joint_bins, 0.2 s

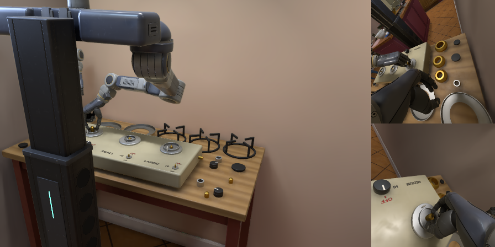R joints -13 59 -80 68 84 -60 -48, 307 218 109, 0 -1 -100, -50 87 -1, 14, tips 15 26 124, 15 67 125, 7 44 74, -10 40 66, -22 39 59. L joints 51 86 -109 43 112 -99 -160, 473 454 157, 15 8 -99, 85 49 17, 21, tips 15 -29 124, 23 -65 125, 6 -65 126, -10 -40 66, -21 -39 60. Torso joints 663. Base. Camera -706 -613 637, 87 32 -37, 36 -93 3

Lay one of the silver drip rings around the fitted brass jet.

98 139 142 79 160 84 35 36 128 128 128 128 128 128 128 128 128 128 128 128 128 128 128 128 128 128 128 128 128 128 56 128 128 128 128 128 128 128 128 128 128 128 128 128 128 128 128 128 128 128
